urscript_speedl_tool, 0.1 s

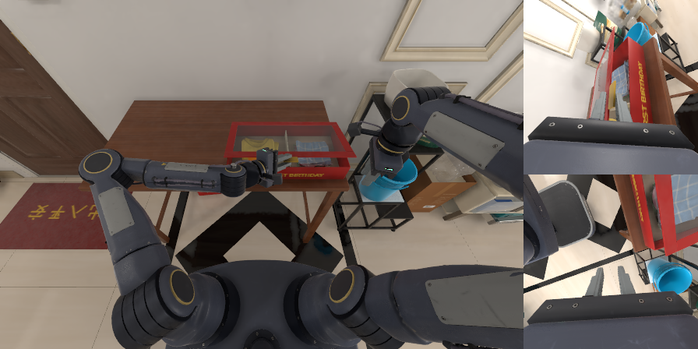R 289 443 310, 0 100 1, 26 -1 97, 26. L 85 507 423, 72 34 60, 0 87 -49, 16. Base. Head 0 54. Camera 650, 0 81 58, 100 0 0

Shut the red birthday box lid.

speedl(in_tool([0.000, 0.000, 0.000, 0.00, 0.00, 0.00]), a=5) # right
rq_move(196) # right
speedl(in_tool([-0.001, 0.003, 0.001, 0.00, 0.00, 0.00]), a=5) # left
rq_move(218) # left
set_base([0.000, 0.000, 0.00])
set_head([0.00, 0.00])
